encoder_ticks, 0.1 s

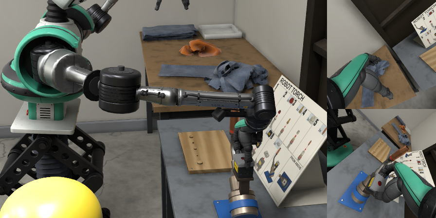R joints 96 56 -97 54 132 -86 -98, 538 -386 197, 4 0 -100, -2 100 0, 49, tips 16 14 124, 23 78 125, 7 78 124, -10 43 56, -22 42 51. L joints 66 74 -13 107 79 -105 20, 431 401 464, 0 0 -100, -100 0 0, 96, tips 15 12 123, 21 -106 124, 4 -106 125, -13 -107 122, -28 -104 102. Torso joints 268. Base. Camera 243 -1446 777, 7 92 -38, 100 -9 -2
3136,2688,939,2664,3546,1073,933,49,16,14,124,23,78,125,7,78,124,-10,43,56,-22,42,51,2799,2889,1901,3262,2945,858,2280,96,15,12,123,21,-106,124,4,-106,125,-13,-107,122,-28,-104,102,268,0,0,2048

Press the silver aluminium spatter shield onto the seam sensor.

3118,2677,938,2647,3547,1078,921,34,18,46,116,21,62,122,6,62,120,-10,43,56,-21,42,51,2810,2880,1893,3258,2938,852,2280,96,15,12,123,21,-106,124,4,-106,125,-13,-107,122,-28,-104,102,268,0,0,2048
